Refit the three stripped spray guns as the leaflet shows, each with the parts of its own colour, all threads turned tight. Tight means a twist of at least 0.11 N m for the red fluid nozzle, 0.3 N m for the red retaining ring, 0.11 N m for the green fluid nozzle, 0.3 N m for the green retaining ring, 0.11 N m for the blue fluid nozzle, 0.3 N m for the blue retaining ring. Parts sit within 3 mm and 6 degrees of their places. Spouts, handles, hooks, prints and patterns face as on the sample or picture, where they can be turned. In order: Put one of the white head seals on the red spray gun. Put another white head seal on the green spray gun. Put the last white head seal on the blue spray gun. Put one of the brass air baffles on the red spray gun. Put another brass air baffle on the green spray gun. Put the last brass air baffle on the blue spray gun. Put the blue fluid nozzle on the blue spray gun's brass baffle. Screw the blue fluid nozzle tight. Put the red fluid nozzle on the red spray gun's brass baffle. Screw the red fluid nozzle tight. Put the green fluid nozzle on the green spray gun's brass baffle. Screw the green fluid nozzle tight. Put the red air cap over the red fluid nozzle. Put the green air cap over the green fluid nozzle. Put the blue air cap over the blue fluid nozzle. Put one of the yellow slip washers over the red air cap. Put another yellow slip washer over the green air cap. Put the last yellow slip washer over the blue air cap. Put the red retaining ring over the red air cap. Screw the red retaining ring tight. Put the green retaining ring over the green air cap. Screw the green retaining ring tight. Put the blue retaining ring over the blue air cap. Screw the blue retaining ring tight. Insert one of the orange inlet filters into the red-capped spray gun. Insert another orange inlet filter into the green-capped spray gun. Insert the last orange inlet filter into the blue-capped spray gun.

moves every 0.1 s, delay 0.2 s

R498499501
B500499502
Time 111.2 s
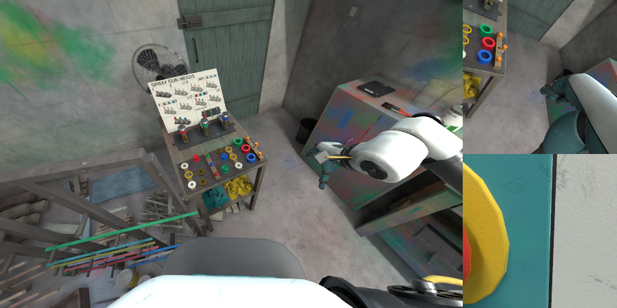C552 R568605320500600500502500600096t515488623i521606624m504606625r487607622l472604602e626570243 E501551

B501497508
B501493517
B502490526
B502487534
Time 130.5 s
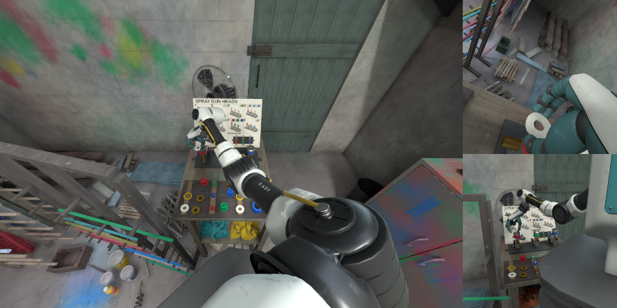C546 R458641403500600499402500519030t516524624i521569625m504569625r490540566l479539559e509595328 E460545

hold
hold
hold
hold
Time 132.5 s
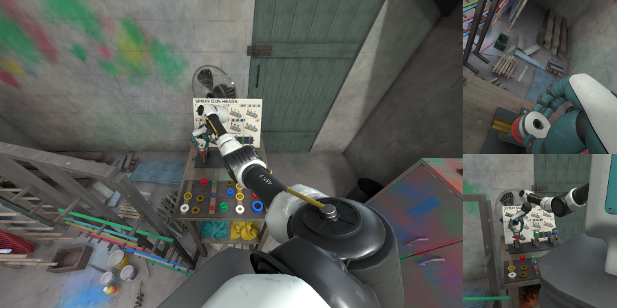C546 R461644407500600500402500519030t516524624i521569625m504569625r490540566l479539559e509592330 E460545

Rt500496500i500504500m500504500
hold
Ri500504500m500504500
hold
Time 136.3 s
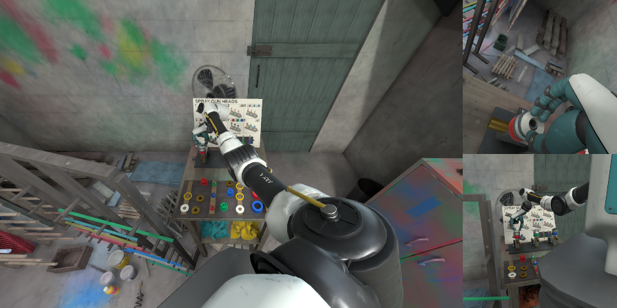C546 R461642408500600500402500519018t515530624i523564625m506563625r490540566l478539560e509591330 E460545

R498500497
R499500497i501500500
R499500498
R500499498
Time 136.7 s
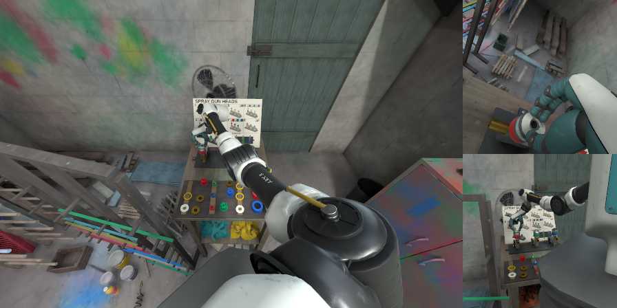C546 R460643408500600500402500519018t515530624i524563625m506563625r490540566l478539560e508591330 E460545

R500496498
R502494498
R502492499
R502491499
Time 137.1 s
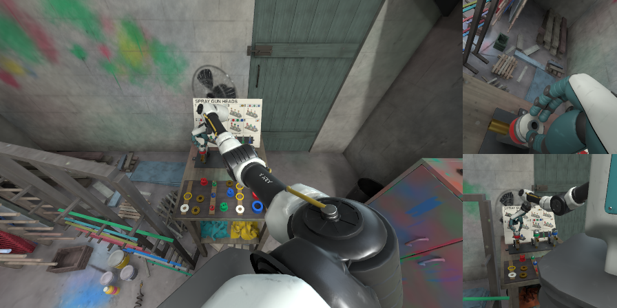C546 R460642408500600500402500519018t515530624i524563625m506563625r490540566l478539560e508591330 E460545

hold
hold
hold
Rt500494500i499507500m500507500
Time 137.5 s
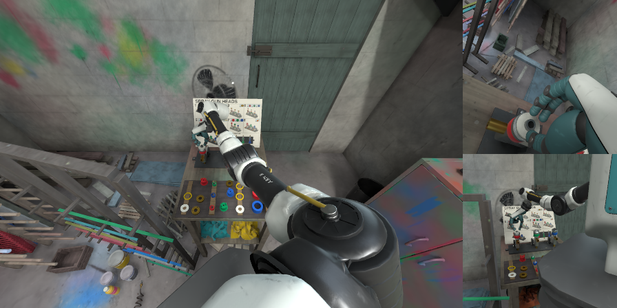C546 R461641408500600500402500519018t515530624i524563625m506563625r490540566l478539560e509591330 E460545

Rt500488500i499512500m500512500
hold
Rt500494500
hold
hold
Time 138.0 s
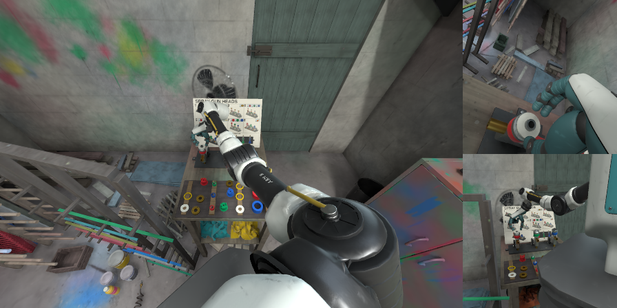C546 R461641408500600500402500519040t515519624i523574625m506574625r490540566l478539560e509591330 E460545

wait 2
R498500490500496500500t500501500i500499500
R496503481500493500500
R492509466500490500500
R490515455500489500500
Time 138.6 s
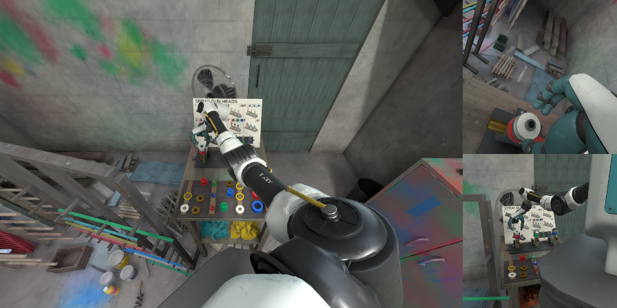C546 R460641406500600500401500516041t515519624i523575625m506575625r490540566l478539560e509593329 E460545

R488520445500487500500
R487522442500487500500
R486523440500487500500
R487525440500488500500
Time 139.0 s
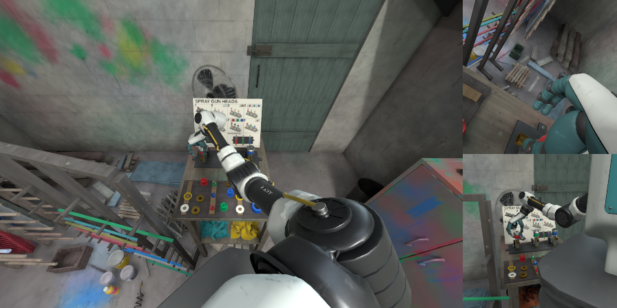C546 R457648389500600500400500500040t515519624i523574625m506575625r490540566l478539560e513609318 E460545

R488525441500489500500
R488526441499489500500
R489526441499490500500
R489526441499490500500
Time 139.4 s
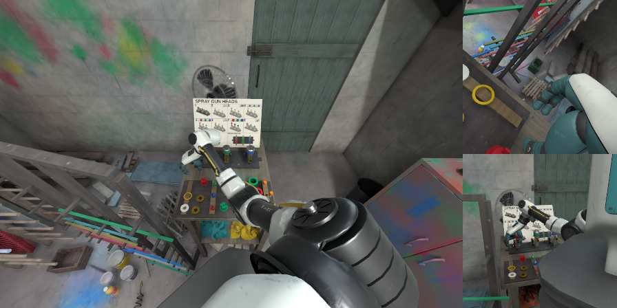C546 R452658367500600501401500485040t515519624i523574625m506575625r490540566l478539560e513621303 E460545

R489525444500491500500
R490522449500491500500
R492518459500493500500
R495513470500495500500
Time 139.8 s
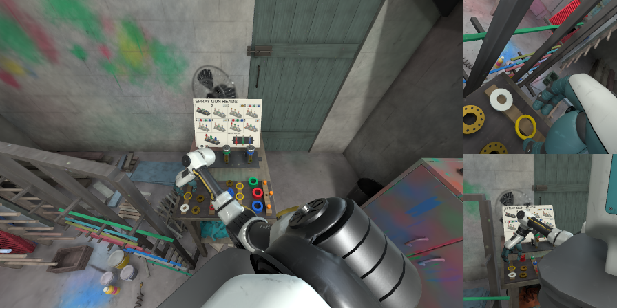C546 R448668345500600500404500472040t515519624i523574625m506575625r490540566l478539560e511628286 E460545

R497507483
hold
hold
hold
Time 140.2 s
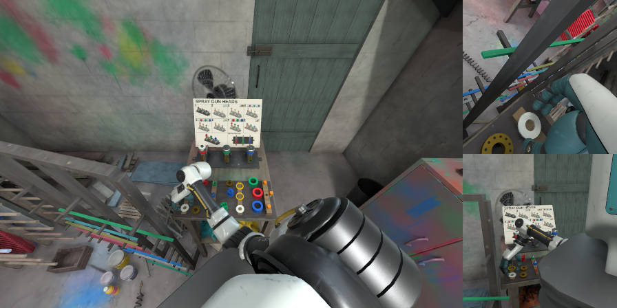C546 R446673335499600500406500467040t515519624i523574625m506575625r490540566l478539560e510630279 E460545

hold
hold
R500499500
hold
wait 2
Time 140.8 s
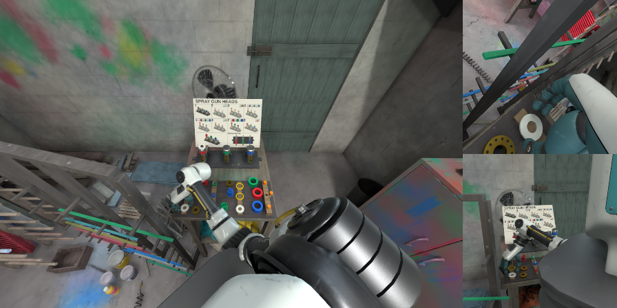C546 R446673335500600500406500467040t515519624i523574625m506575625r490540566l478539560e510630280 E460545

R499503500
R499507501
R500509501
R500507500
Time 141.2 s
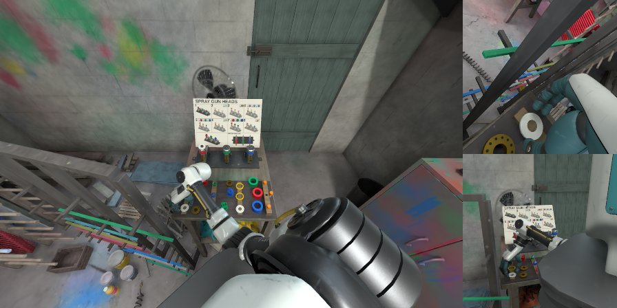C546 R446675336500600500406500467040t515519624i523574625m506575625r490540566l478539560e510630280 E460545

R500504499
hold
hold
hold
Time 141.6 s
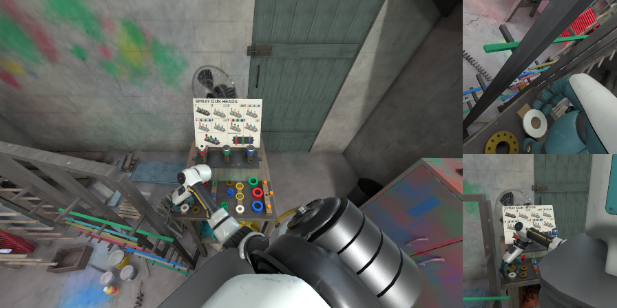C546 R446677336500600500406500467040t515519624i523574625m506575625r490540566l478539560e510630280 E460545

Rt501506500i498497500m498496500
hold
Ri498497500
Ri499497500m499497500
Ri500497500
hold
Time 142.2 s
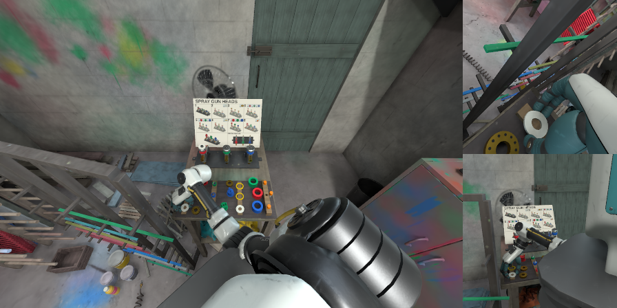C546 R446677336500600500406500467032t516524624i521571625m505571625r490540566l478539560e510630280 E460545

Ri500497500m500499500
Ri500496500
hold
Ri500496500
Ri500495499
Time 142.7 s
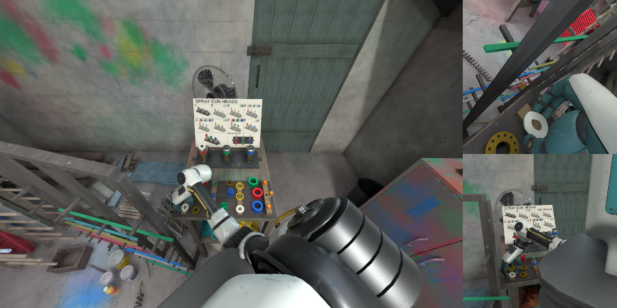C546 R446677336499600500406500467030t516524624i521570626m504569625r490540566l478539560e510630280 E460545

hold
Ri499497499
R501496500500501499500i499498499
R501491501500503499500
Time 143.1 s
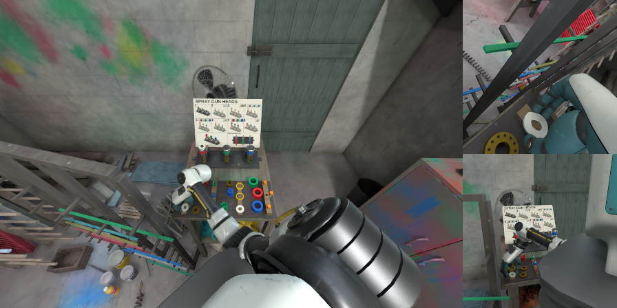C546 R446677336499600500406500467029t516524624i521569626m504569625r490540566l478539560e510630280 E460545

R504486506500505500500i500498499
R508483513500505500500
R514481522500505500500i501500500
R519478530500505500500
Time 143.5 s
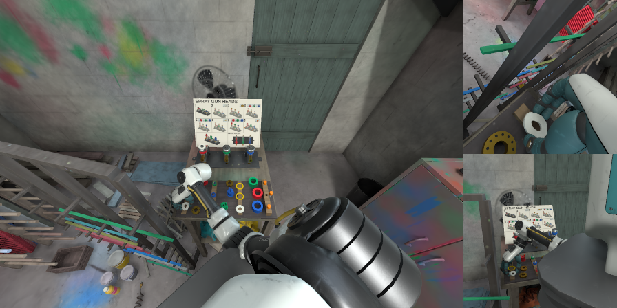C546 R447674338500600500404500471029t516524624i520568625m504569625r490540566l478539560e511630282 E460545

R524476537500505500500
R528474544500505500500
R530473548500505500500
R532473548500505500500
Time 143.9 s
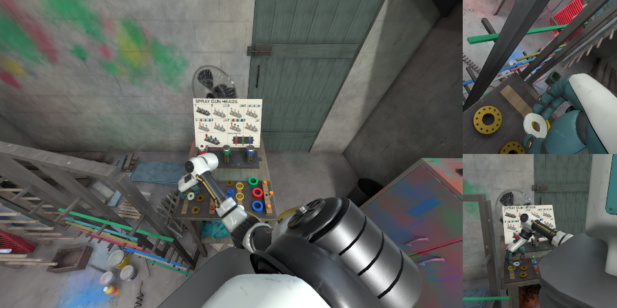C546 R455666350500600500403500477029t516524624i521569625m504569625r490540566l478539560e519627294 E460545

R532473548500505500500
R533472548500505500500
R533473548501506500500
R534474548501506500500
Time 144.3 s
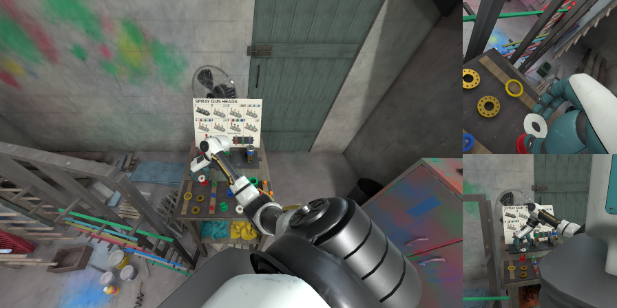C546 R467656369500600500401500484029t516524624i521569625m504569625r490540566l478539560e529619310 E460545

R534474548500506500500
R535474548500506500500
R534475547500506500500
R533478544501506500500
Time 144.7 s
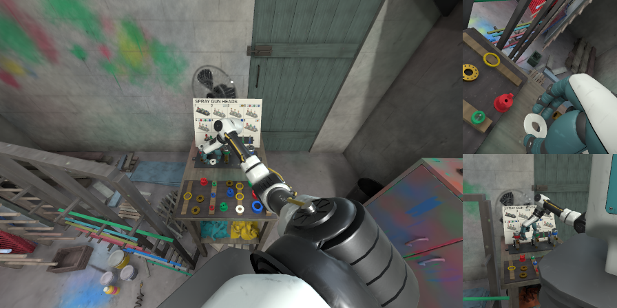C546 R480647389500600499400500492029t516524624i521569625m504569625r490540566l478539560e533608323 E460545

R527484536501505500500
R519494525501504499500
R510500513
R504501504
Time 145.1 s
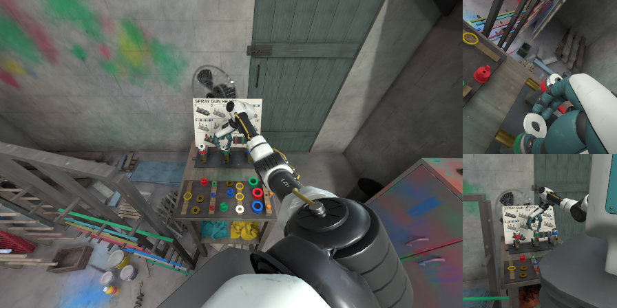C546 R492640405500600499400500499029t516524624i521569625m504569625r490540566l478539560e532596331 E460545

hold
hold
hold
hold
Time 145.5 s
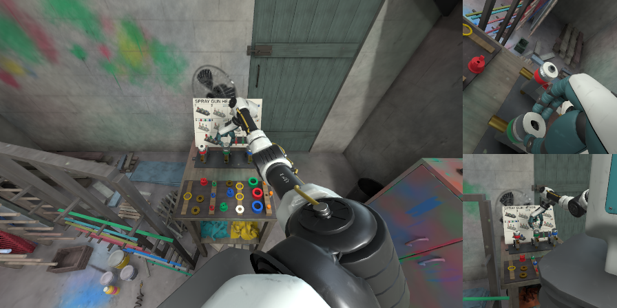C546 R494641408500600500400500500029t516524624i521569625m504569625r490540566l478539560e531594332 E460545

hold
hold
R500497497
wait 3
R500501498
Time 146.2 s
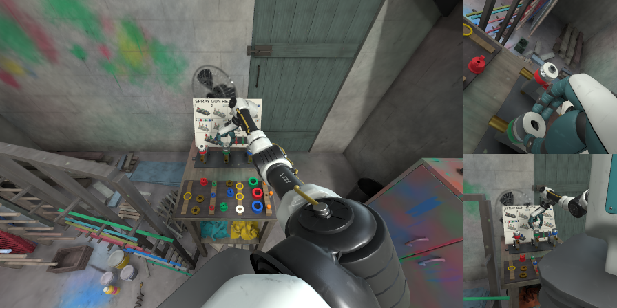C546 R494641407500600500400500500029t516524624i521569625m504569625r490540566l478539560e532594332 E460545

R500504498
R500506498
R500505498
R499502499
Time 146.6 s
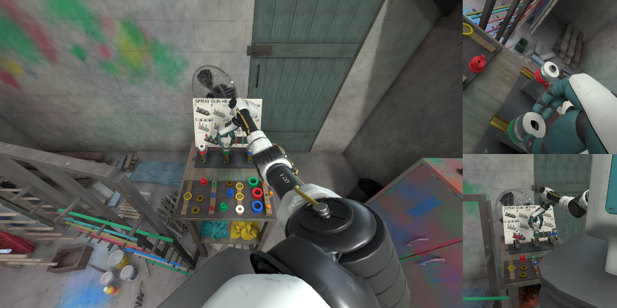C546 R494642407500600500400500500029t516524624i521569625m504569625r490540566l478539560e531595332 E460545

R499500498
hold
hold
Rt500501500
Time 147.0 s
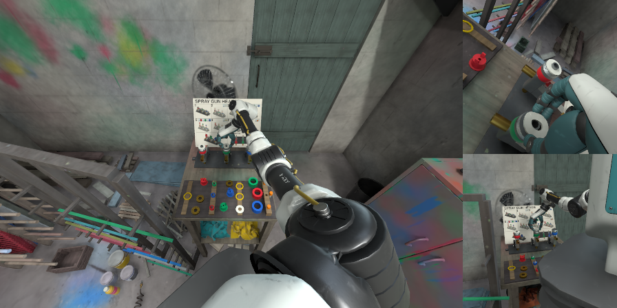C546 R494644407500600500400500500030t516524624i521569625m504569625r490540566l478539560e531595332 E460545

Rt499496500i500505500m500504500
hold
Rm500504500
hold
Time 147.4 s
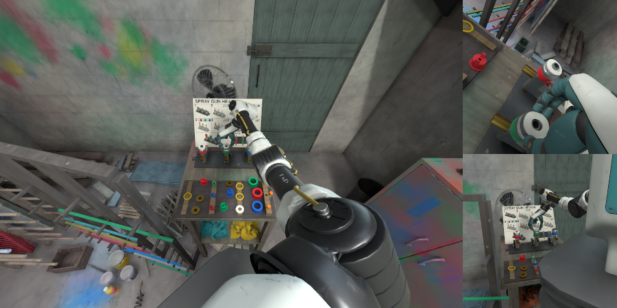C546 R493644407500600500400500500036t515521624i521572625m504572625r490540566l478539560e531595332 E460545

hold
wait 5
R501488495500499500500t500498500i502502500m502502500
R503481490500498500500
R507487478t500498500
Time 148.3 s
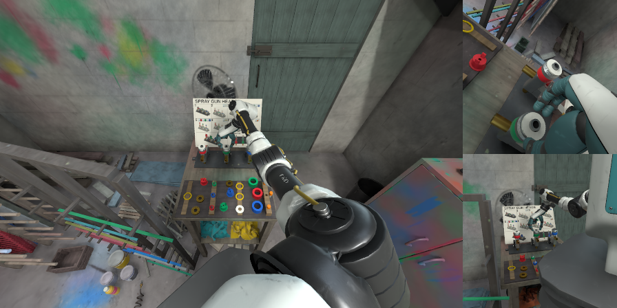C546 R494643407500600500400500500039t515520624i522574625m504574625r490540566l478539560e531595332 E460545

R510501465500498500500
R513513452500497500500
R515519444
R516524438499497500500
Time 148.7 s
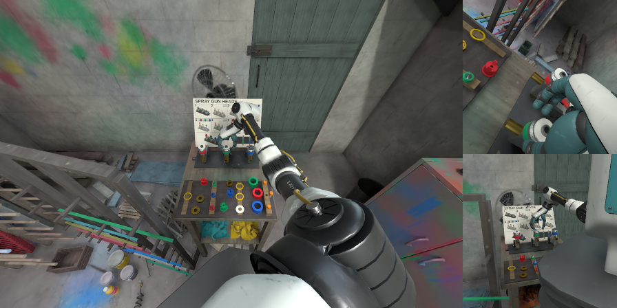C546 R497642396501600501400501497042t515518624i523575625m506576625r490540566l478539560e546604324 E460545

R515527436499497501500
R514528437499497501500
R513529438500497501500
R512530439500496500500
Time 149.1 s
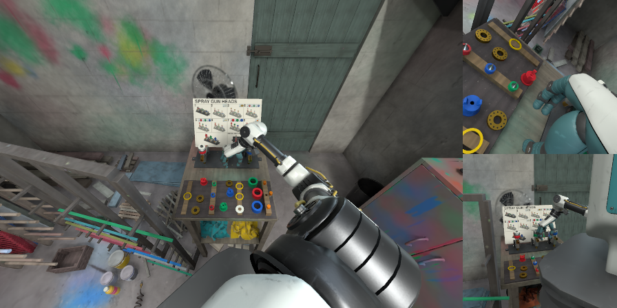C546 R503652373500600500400500493042t515518624i523575625m506576625r490540566l478539560e570607310 E460545

R512531439499496500500
R511530441499496500500
R510528444499496500500
R508524452500496500500
